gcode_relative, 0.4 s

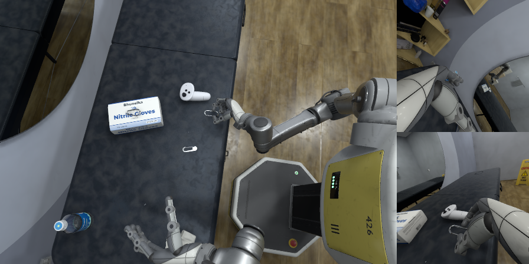R 462 -310 762, 73 12 -67, 16 -99 0, 9, tips 16 31 123, 18 66 123, 7 47 73, -11 45 65. L 576 98 1110, 65 -74 -19, -67 -66 34, 104, tips 9 10 133, 25 -112 135, 7 -113 135, -11 -113 131. Camera 464 40 1724, 5 -26 -96, -99 -15 -1

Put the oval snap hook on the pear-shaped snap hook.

T1 G91 G1 X68.3 Y9.9 Z32.0 A1.2 B-5.8 C13.4 S0.0
T2 G91 G1 X0.0 Y-0.5 Z0.1
